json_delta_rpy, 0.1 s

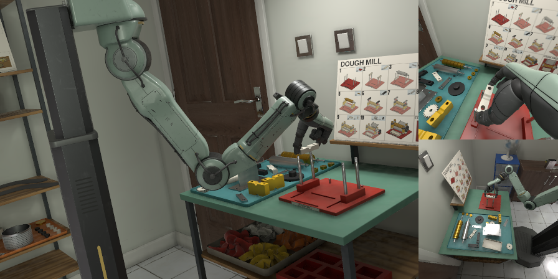R 612 -25 930, -10 44 -89, 97 22 0, 53, tips 19 8 149, 20 105 150, 8 55 76, -14 52 67. Base. Camera -165 -1314 1300, 31 93 -20, 92 -35 -16

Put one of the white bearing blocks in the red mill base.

{"arm": {"position": {"x": -0.9, "y": 4.3, "z": -3.6}, "rotation": {"roll": -0.1, "pitch": -0.5, "yaw": 0.5}, "grip": 0.33}}
